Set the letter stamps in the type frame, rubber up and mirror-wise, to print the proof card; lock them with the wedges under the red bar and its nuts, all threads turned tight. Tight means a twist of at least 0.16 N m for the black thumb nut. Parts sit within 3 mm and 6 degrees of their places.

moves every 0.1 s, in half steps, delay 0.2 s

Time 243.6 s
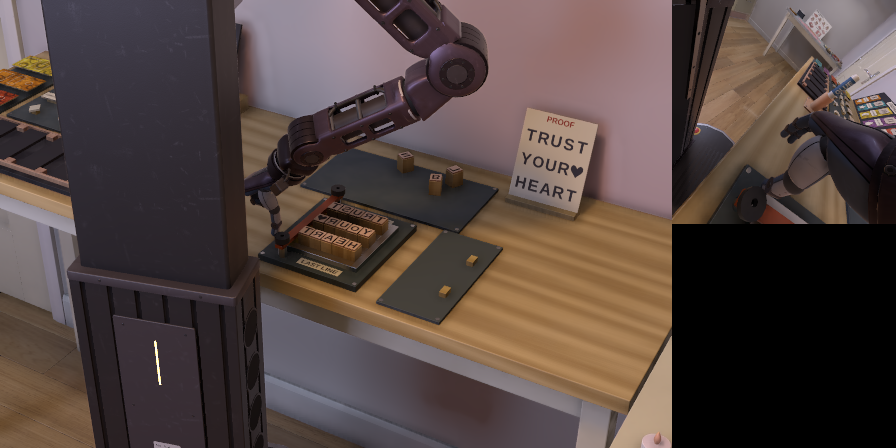C532 R468746643500600500415500553061t511506605i520579605m505580606r492534556l482533550e544665624

R510502479t503491499
R501500476t504491499
R491500475t506493499
R481498478t508496499
R476498487t508500500
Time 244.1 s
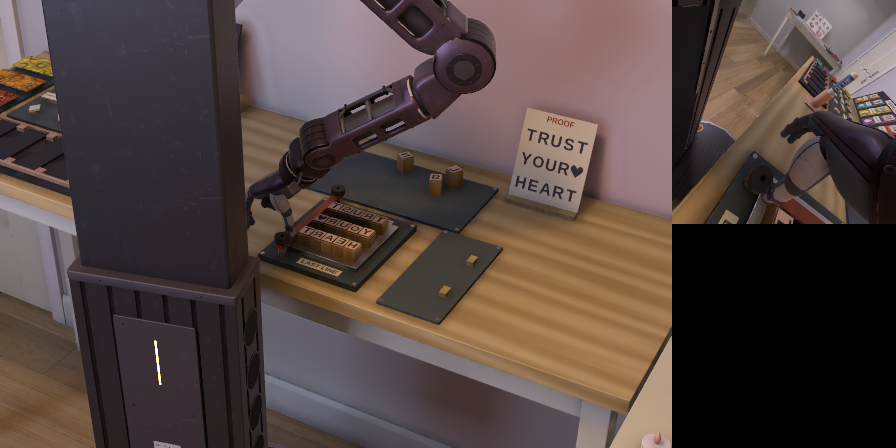C532 R472746640500600500415500552069t507498604i520579605m505580606r492534556l482533550e546662621

R473498497t507503501
R473498507t505505501e490514515
R477500515t502506501
R486500522t499506501
R495500525t497505501
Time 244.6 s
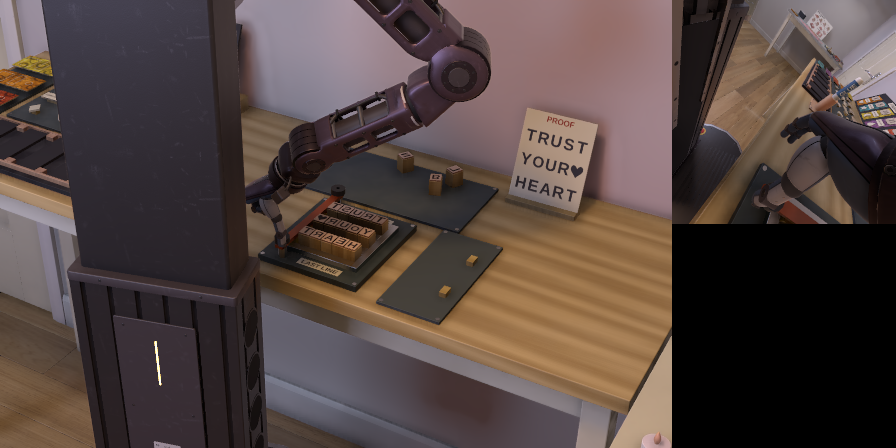C532 R468746637500600500415500552073t517494604i520579605m505580606r492534556l482533550e543665621

R500500522t494505501
Rt492504500
Rt490502500
Rt489500499
Rt492497499
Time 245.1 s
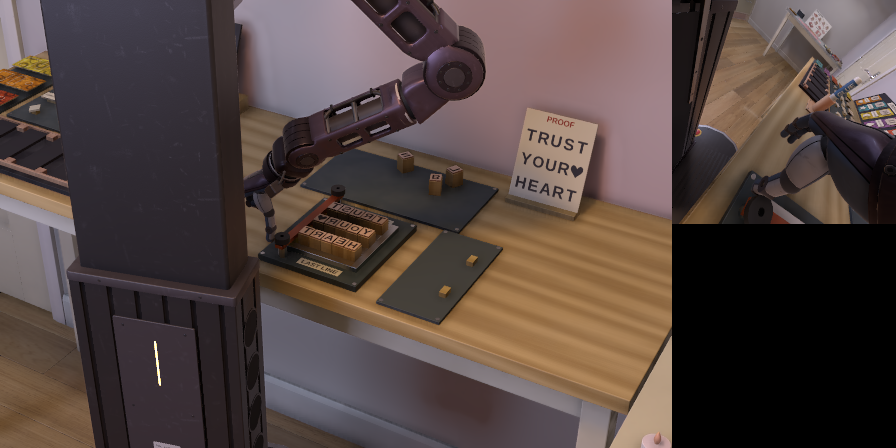C532 R466746641500600500415500553065t520502605i520579605m505580606r492534556l482533550e542666624

Rt495496499
R500500504
R502496518t498495500
R508494531t499494500
R521496524t501496500
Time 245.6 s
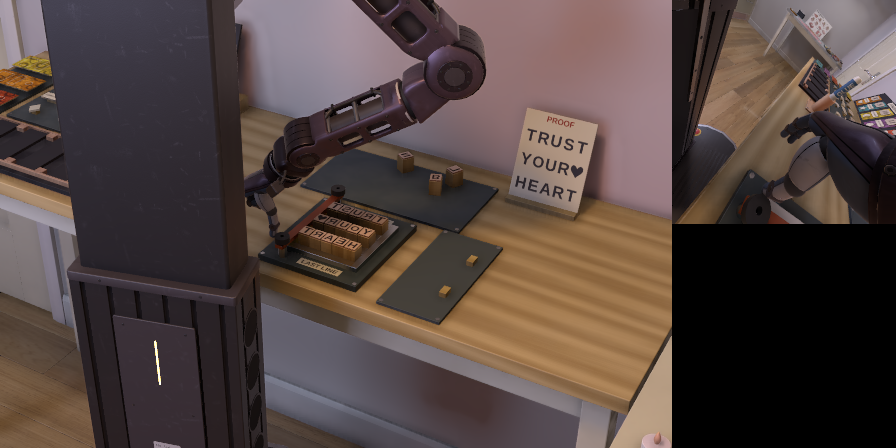C532 R466746641500600500415500553064t510503604i520579605m505580606r492534556l482533550e543666625

R533498506t503500500
R533498488t504501500
R528500479t503505500i500495500m500495500
R519504472500498500500t502512500i500489500m500489500
R509506471500494500500t501513500i500489500m500488500
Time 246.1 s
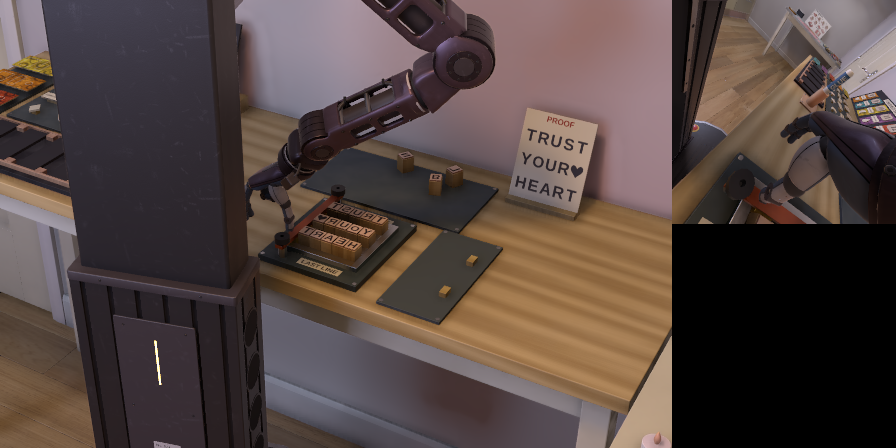C532 R473745645500600500415500552068t511499604i520579605m505580606r492534556l482533550e546662625

R505504475500484500500t500512500i500489500m500488500
R506500479500474500500t500503500i500499500m500499499
R506500483500464500500t501505500i499500500m500499499r500500498l500500498
R505500487500458500500t501508499i499499500m500499499
R505500491498456500500t501514498i499492499m500492499r500500497l501500498
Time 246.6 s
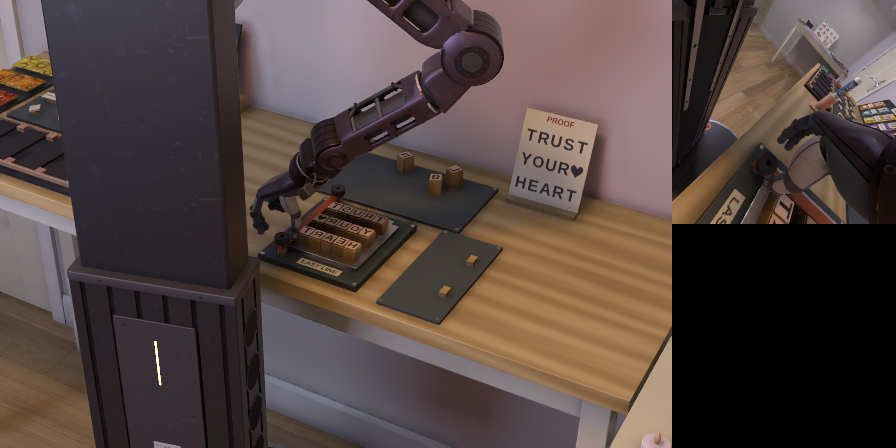C532 R476746637500600500410500543041t512512604i520566606m505566605r492534556l482533550e548659623

R503500492498456500500t500501500i501496499m500496500r500500501l500500501
R501500494500458500500t500500501i501500499m500501500
R501498494500460498500t500496501i501501501m500501501
R502498496498470498500i500500501
R500500498498482500500
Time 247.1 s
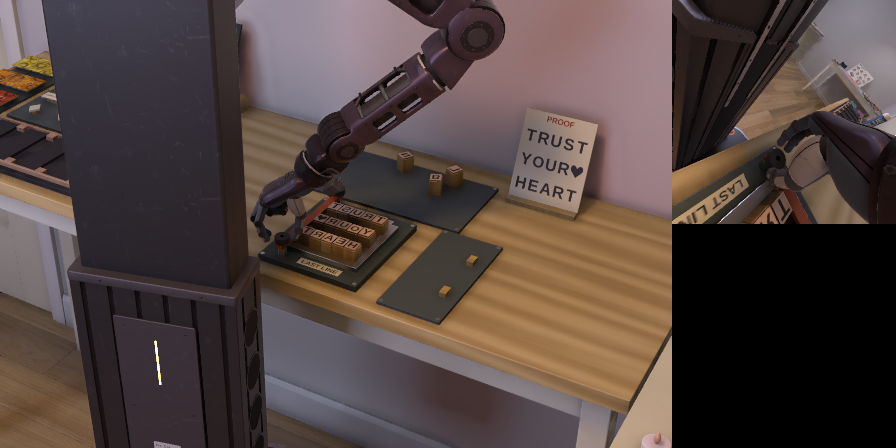C532 R478746635499600501400499505032t513518604i520563605m505563605r492534555l482533549e549656640

R500502500500492500500
hold
hold
R496498500
Rt500506500i500494500m500495500
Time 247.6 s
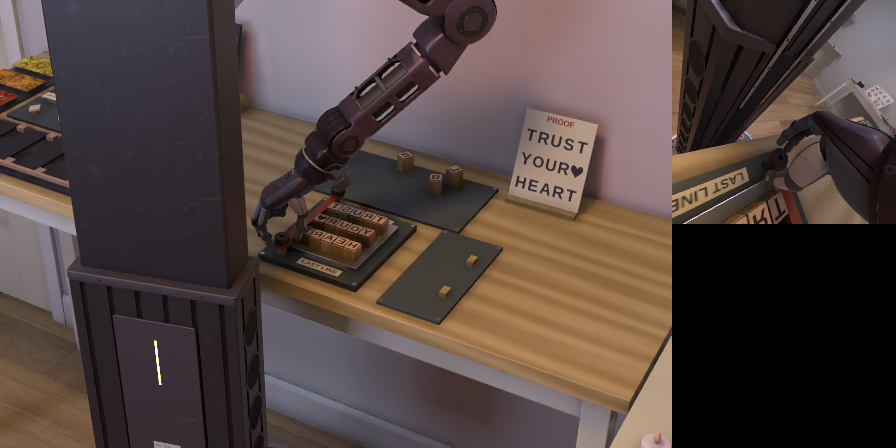C532 R478746634500600500401500489034t512516605i520563606m505563605r492534555l482533550e547655649

hold
Ri500494500m500495500
Rt500505500i500494500m501495500
R498500500498504500500t500505500i500494500m501495500
R498500500498506500500t500499500i500493500m500495500
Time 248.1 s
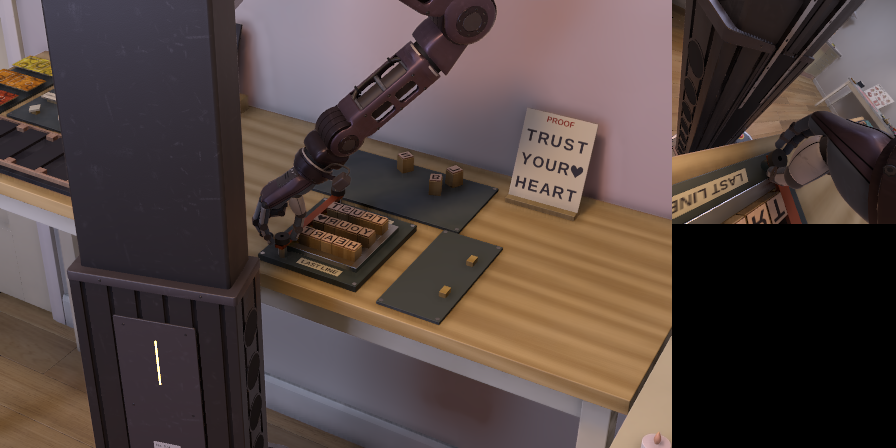C532 R478746634500600500401500489024t513521605i520557606m505558605r492534555l482533550e547655649

R498500500500510498500t501505499i499496499m500498499
R498500500500516498500t502516495i498492497m499494497r500500498l501500499
R500500500500522500500t503527490i498489495m499490495l501500498
R498500500500526500500t504528489i498487495m499489495r500500497
R498500500502530500500i498485495m500488495l501500498e509504441
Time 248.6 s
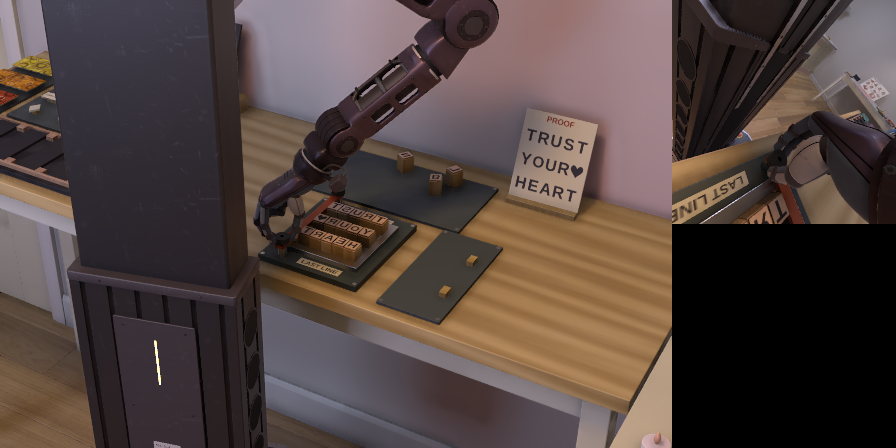C532 R478746634501600499400501497019t512522605i520554606m505554605r492534555l482533550e548656645

R496498500502532500500t505524491i498487496m500490496r500500498l500500498
R496498500500534500500t504519494i498489497m500492497r500500498
R498500500500534500500t505522492i498488496m500491497r500500498l500500498
R498500500500532500500t505525490i498487495m500490496r500500498
R498500500500532500500t506527489i497486495m500489495r500500498l500501498
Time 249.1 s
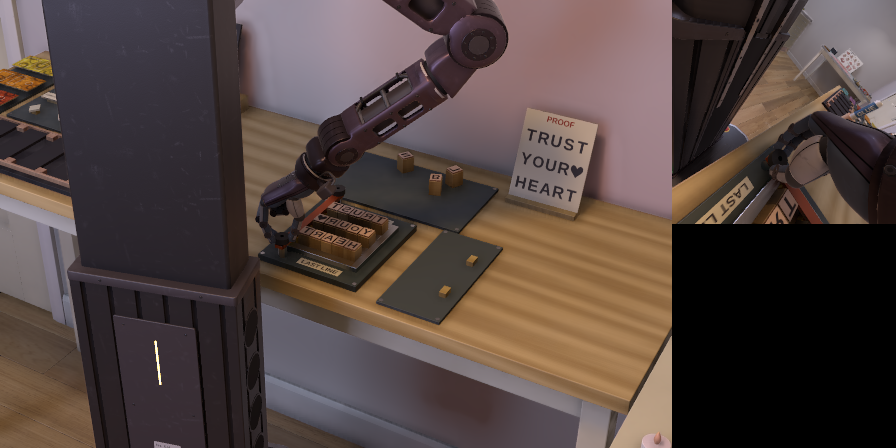C532 R478746634500600500403500525017t511524604i520553606m505554605r492534551l482533547e550657630

R498500500500534500500m499488495r500501498
R498500500502534500500l500501498
R498498500502532500500r500501499
R498500502500532500500
R498500502500534500500
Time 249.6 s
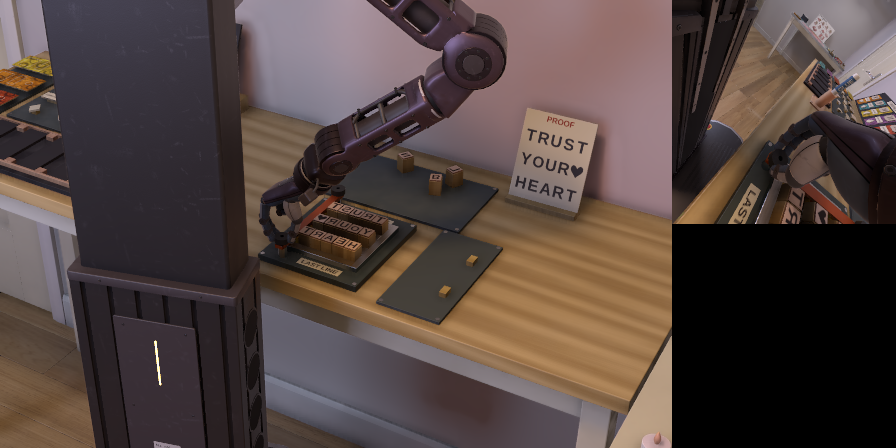C532 R478746634500600500415500553017t510524604i519553606m505554605r492534549l482534544e548658615

R498498502500534498500t508526489i498485494r499501499l500501499
R498500502500532498500
R498500502500532500500e487506477
R498498502500534500500
R498500502500534500500
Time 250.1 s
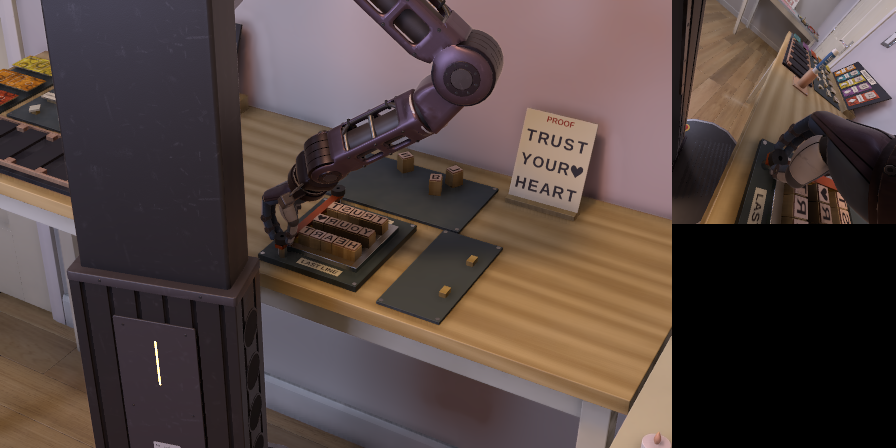C532 R478746634500600500434500575017t511525604i519553606m504554605r491535547l482535543e544660605

R498500502500530500500
R498498502500520500500
hold
hold
R498500502500514498500
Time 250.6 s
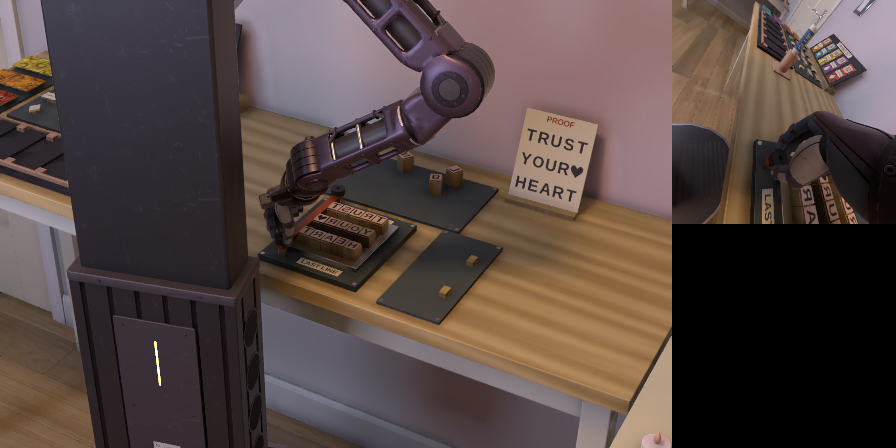C532 R478746634500600500456500590017t510525604i520553605m504554605r491535547l482535542e541661599

R498500502500528498500t510526489r500501500
R500498502500534500500
R500500502500534500500
R498500502500534498500
R498498502500534498500e481510488
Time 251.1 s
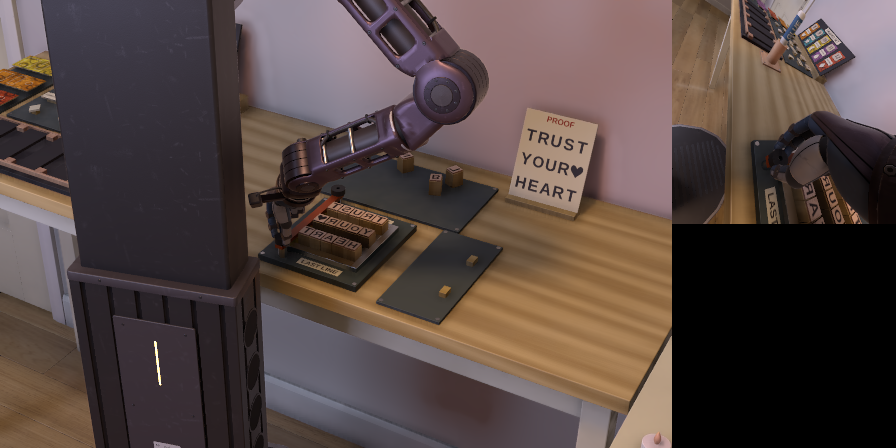C532 R478746634500600500471500596017t510525604i520553605m504554605r491536547l482535542e538663596

R500500502500534500500t512527489
R500500502500532500500
R500498502500524500500
R498500502500516500500
R498500502498514498500
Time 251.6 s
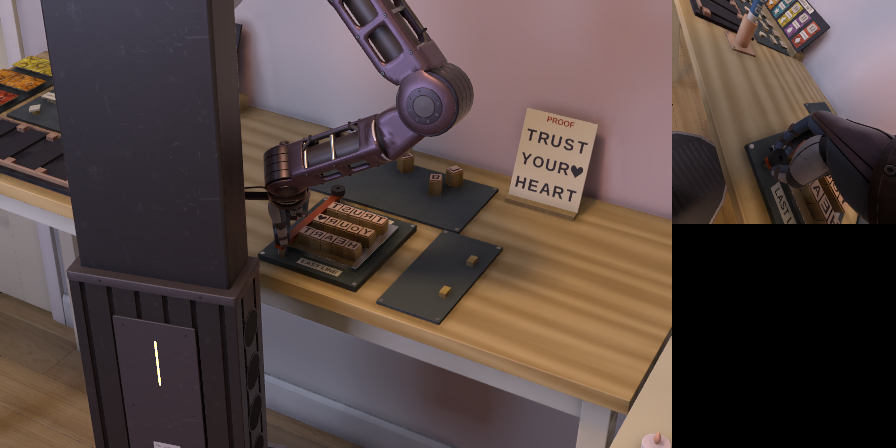C532 R478746634500600500501500600016t509525604i520553605m505554605r491536547l482535542e532665592

R500498502498512498500t514527489
R500500502500512500500
R500500502500512500500
R498498502500512500500
R498500502500514500500t515527488i497485494m500487494
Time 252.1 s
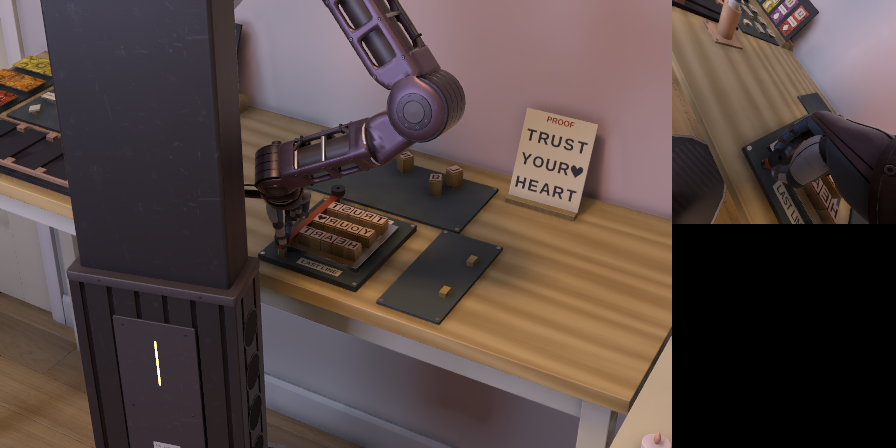C532 R478746634500600500513500599016t509525604i520553605m505554605r491536547l482535542e529666591

R500500502500514500500
R502500500500512498500t509526489i498486495
R502500500500512500500t504525490
R502500500500512500500
hold
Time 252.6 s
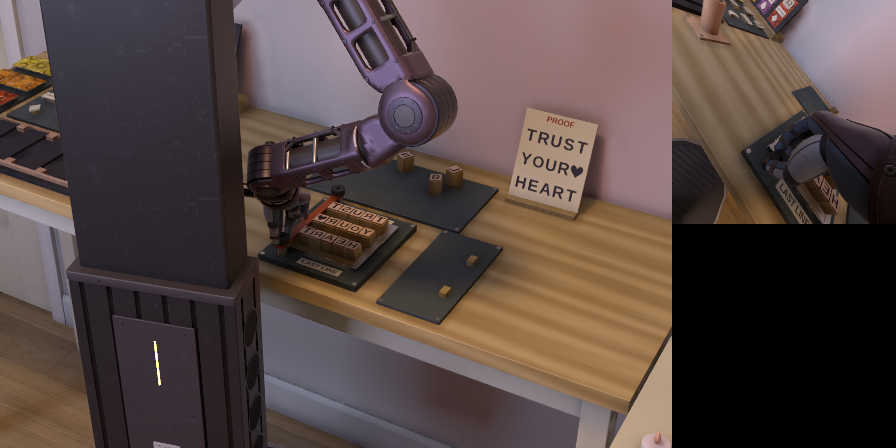C532 R477746634500600500523500597015t518526604i519552605m505555605r491536547l482535542e527667589

Rt503525490
hold
hold
R502500502498516500500t504529487i497485494m499483492
R502500502498530500500t504529486
R502500500500534498500t504530486e461506472
